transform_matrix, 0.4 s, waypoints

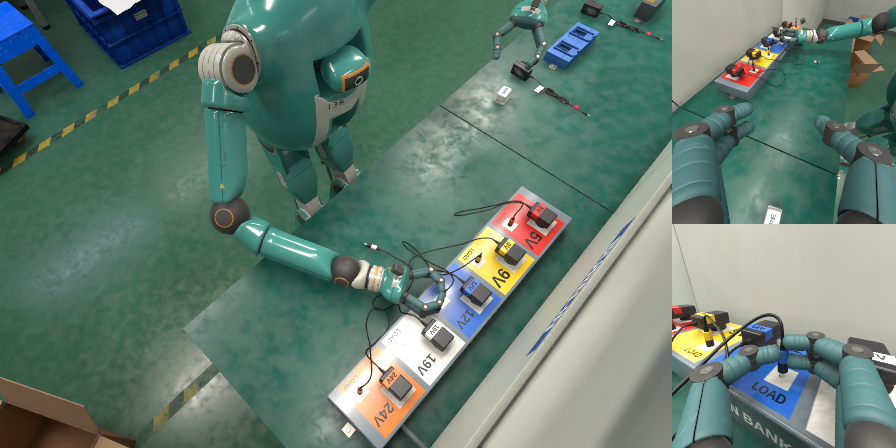R 650 -216 887, 88 47 1, 47 -88 8, 2, tips 0 -11 129, 12 7 130, -12 9 130. L 401 360 1044, 30 -81 -50, -94 -35 0, 68, tips 0 43 145, 12 -42 146, -12 -42 146. Base. Camera 745 -630 1841, -37 34 -86, 72 69 -3
right matrix: -0.044 0.469 0.882 0.650 0.068 -0.880 0.471 -0.216 0.997 0.081 0.007 0.887; gripper: 0.002; thumb: 0.000 -0.011 0.129; index: 0.012 0.007 0.130; middle: -0.012 0.009 0.130
left matrix: 0.173 -0.938 0.302 0.401 -0.466 -0.348 -0.813 0.360 0.868 0.000 -0.497 1.044; gripper: 0.068; thumb: 0.000 0.043 0.145; index: 0.012 -0.042 0.146; middle: -0.012 -0.042 0.146
base: 0.000 0.000 0.000

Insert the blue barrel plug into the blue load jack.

right matrix: -0.045 0.469 0.882 0.653 0.067 -0.880 0.471 -0.215 0.997 0.080 0.008 0.878; gripper: 0.000; thumb: 0.000 0.010 0.113; index: 0.012 -0.010 0.118; middle: -0.012 -0.009 0.118
left matrix: 0.170 -0.938 0.301 0.401 -0.460 -0.346 -0.818 0.360 0.871 0.000 -0.491 1.044; thumb: 0.000 0.042 0.145
